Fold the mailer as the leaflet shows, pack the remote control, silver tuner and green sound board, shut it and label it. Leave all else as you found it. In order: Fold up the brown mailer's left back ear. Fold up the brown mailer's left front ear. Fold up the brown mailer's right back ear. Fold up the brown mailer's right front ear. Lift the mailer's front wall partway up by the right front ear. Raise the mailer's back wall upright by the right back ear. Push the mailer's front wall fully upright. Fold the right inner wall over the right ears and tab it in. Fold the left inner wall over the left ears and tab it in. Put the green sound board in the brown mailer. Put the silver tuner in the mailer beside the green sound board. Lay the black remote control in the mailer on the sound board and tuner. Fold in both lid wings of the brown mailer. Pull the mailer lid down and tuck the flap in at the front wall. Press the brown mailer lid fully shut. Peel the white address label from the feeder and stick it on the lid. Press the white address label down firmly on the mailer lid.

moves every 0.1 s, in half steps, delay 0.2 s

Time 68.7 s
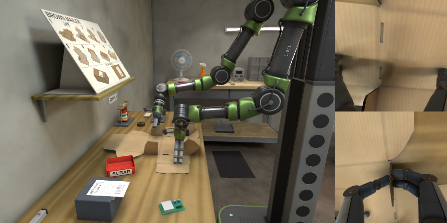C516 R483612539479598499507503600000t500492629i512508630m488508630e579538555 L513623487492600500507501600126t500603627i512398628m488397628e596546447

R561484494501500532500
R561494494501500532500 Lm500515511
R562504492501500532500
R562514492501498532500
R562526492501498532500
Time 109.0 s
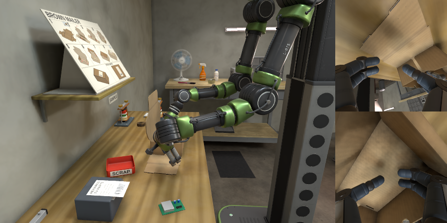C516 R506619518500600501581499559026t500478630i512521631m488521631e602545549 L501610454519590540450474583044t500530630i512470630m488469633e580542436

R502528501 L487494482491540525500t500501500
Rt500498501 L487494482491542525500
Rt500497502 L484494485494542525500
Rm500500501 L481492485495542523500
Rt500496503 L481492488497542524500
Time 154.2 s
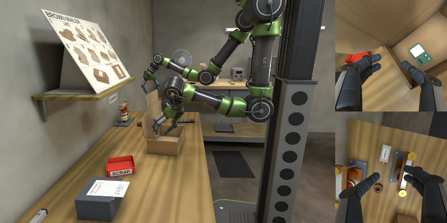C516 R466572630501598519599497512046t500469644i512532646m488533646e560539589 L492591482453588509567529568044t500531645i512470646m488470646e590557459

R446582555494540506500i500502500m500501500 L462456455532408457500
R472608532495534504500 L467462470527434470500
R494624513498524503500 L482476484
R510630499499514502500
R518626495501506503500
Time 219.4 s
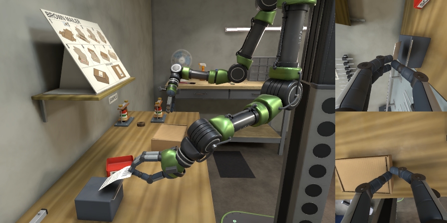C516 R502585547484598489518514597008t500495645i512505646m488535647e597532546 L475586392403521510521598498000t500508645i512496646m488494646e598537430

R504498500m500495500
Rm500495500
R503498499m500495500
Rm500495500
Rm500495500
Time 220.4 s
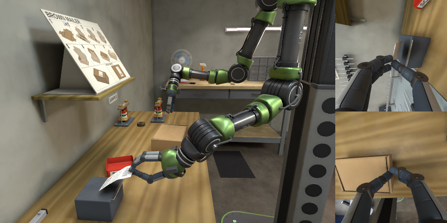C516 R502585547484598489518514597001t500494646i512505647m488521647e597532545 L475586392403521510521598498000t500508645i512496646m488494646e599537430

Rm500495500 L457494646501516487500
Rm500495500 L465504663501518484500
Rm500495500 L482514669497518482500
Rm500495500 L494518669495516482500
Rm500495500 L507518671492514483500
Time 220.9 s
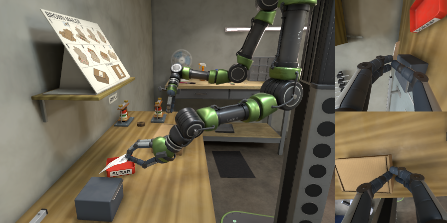C516 R502585547484598489518514597000t500494646i512505647m488514647e597532545 L468586419406530519529595496000t500508645i512496646m488494646e598536429

Rm500495500 L517516670491514485500
Rm500495500 L526510671489512488500
Rm500495500 L534506669489512491500
Rt500502499i500498499m500499499 L543500667489508495500
Rt500505498i500496498m500498499 L552494664490506501500
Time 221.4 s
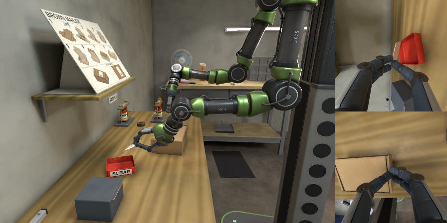C516 R502585547484598489518514597000t500494646i512505647m488507647e597532545 L471590454412541524538591486000t500508645i512496646m488494646e598536430

Rt500507497i500494497m500496498 L563488661491504506500
Rt500509495i500492496m500494497 L574484656495502508500
Rt500502499i500497499m500499500 L587482650500500512500
L595480644503496514500
L608482635508494517500
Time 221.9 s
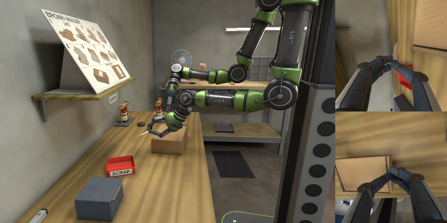C516 R502585547484598489518514597000t500497644i512504646m488505646e597532545 L484588487411539523535591480000t500508645i512496646m488494646e599537430

L620486624513492518500
L633500608520490517500
Rt500501499m500500499 L628512586522490514500
L591514554518492509500
Rt500502499 L548508526
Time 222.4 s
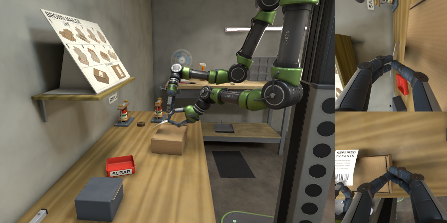C516 R502585547484598489518514597000t500496645i512504647m488506646e597532545 L508586512406527520525596490000t500508645i512496646m488494646e599537429

Rm500499500
hold
Rm500499500
hold
hold
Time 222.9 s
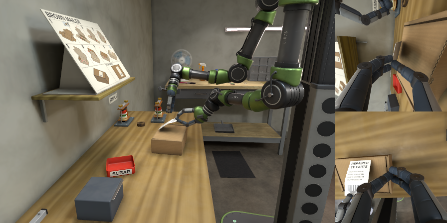C516 R502585547484598489518514597000t500496645i512504647m488506646e597532545 L514587515405524520524597495000t500508645i512496646m488494646e599537429

L511498498
L520498498
L520506498
L513516499
L507524497500500496500
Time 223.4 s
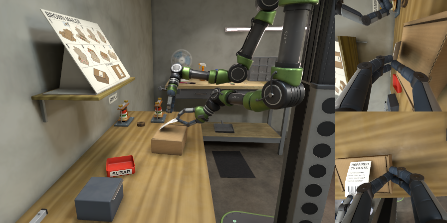C516 R502585547484598489518514597000t500496645i512504647m488506646e597532545 L516587515405524520524597495000t500508645i512496646m488494646e599536429

R502500494 L504524498499500490500
R497502465499500497500 L504522498495500478500
R493506429 L506520499493500467500
R489508403499500494500 L507518497491500459500
R489510391500500493500 L507516497492500457500
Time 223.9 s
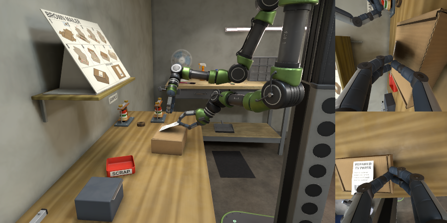C516 R502585543485598489518514597000t500496645i512504647m488506646e597532544 L517592515408534519533594493000t500508645i512496646m488494646e599537430

R489514391498500492500 L507514497492500457500
R493524396498500492500 L504512500492500457500t500492497i500508497m500507497
R502550418497500493500 L502510501493500460500
R511570445499500494500 L502510501493500462500
R513568473 L500506500496500473500
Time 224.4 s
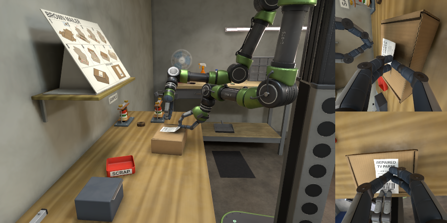C516 R499590522490599488519513597000t500496645i512504647m488506646e594531539 L518596515422561516560579488000t500508645i512496646m488494646e596536435

R509552489
R504536498
R503528499
R503518499
L503500499
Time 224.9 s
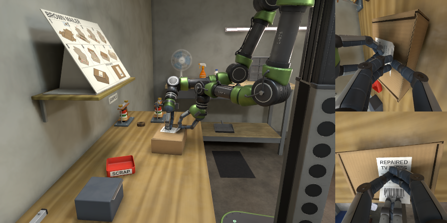C516 R501600519492599488519513597000t500496645i512503646m488505645e593531538 L518597515430570515568572486000t500509645i512496646m488495646e593536438

Rt500506497i500496498m500498499
Rt500510495i500493497m500495498
hold
R504514500
hold
Lt500493497i500506497m500504498
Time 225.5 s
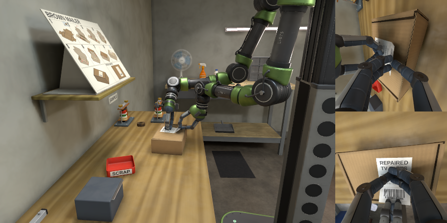C516 R500601518491599488519514597000t500497644i512502645m488504644e593531539 L518597515430570515568572486000t500509645i512496646m488495646e593536438

L500498500t500498499i500502499m500502499
Lt500501500i500499500m500499500
L500496500t500502500i500498500m500498500
Lt500503500i500496500m500496500
L500496500t500505500i500495500m500495500
Lt500505500i500493500m500495501
L506496499t500504500m500496501
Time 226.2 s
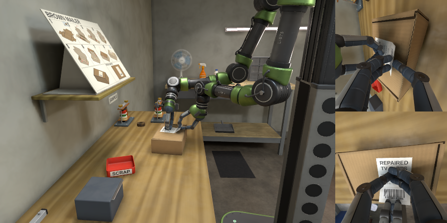C516 R500601518491599488519514597000t500497644i512502645m488504644e593531539 L518597515430570515568572486004t500513646i512492646m488492646e593536438

L511496498t500503500m500497501
L519498496
L522498495
L525498495t500499499
Rt500508497 L525496495t500498499
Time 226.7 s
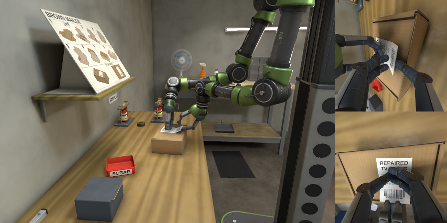C516 R501601518492599488519514597000t500497643i512502645m488504644e593531539 L520597515430570515568572486013t500517646i512487646m488487647e594536437

L532492494t500497500
L540486493t500498500
L535486494
hold
hold
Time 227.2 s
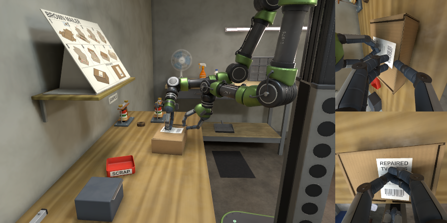C516 R500601518491599488519514597000t500498644i512502645m488504644e593531539 L527595513430570515568572486010t500515645i512487646m488487647e597536433

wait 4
L500500500
hold
hold
L504472472
L507448440
L502438408
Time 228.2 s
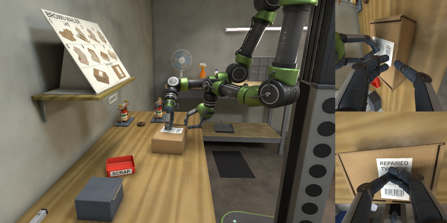C516 R500601518491599488519514597000t500498644i512502645m488504644e593531539 L527595513430570515568572486010t500515645i512487646m488487647e597536432

R504510500 L492446390
R506492502 L482460379
R512474503 L475468380499496502500
R529466499 L453472392499486502500
R545466496500500500500 L433474405499472502500
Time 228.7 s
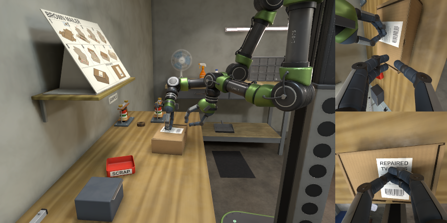C516 R501600519492599488519514597000t500498644i512503646m488504645e594531539 L526584494430570515569571486010t500515645i512487646m488487647e608536419

R560480491 L417476411498462499500
R564492489 L412478411498458499500
R557510489 L415480406498458499500
R546524491 L423482408498462499500
R529530495 L449486432500472500500
